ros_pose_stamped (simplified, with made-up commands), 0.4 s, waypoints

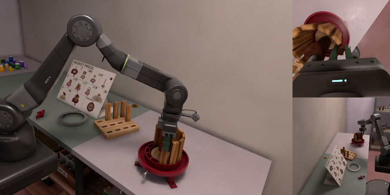R 396 -503 171, 0 0 -100, -86 -51 0, 21. Base. Camera -235 -815 643, 76 52 -38, 60 -79 11
pose: {position: {x: 0.3955, y: -0.5028, z: 0.1706}, orientation: {x: -0.868, y: 0.497, z: 0.001, w: 0.001}}
gripper: {position: 0.0212}
base: {forward: 0.0000, left: 0.0000, turn_left: 0.000}

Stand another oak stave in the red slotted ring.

pose: {position: {x: 0.3957, y: -0.5029, z: 0.1758}, orientation: {x: -0.868, y: 0.497, z: 0.001, w: 0.001}}
gripper: {position: 0.0341}
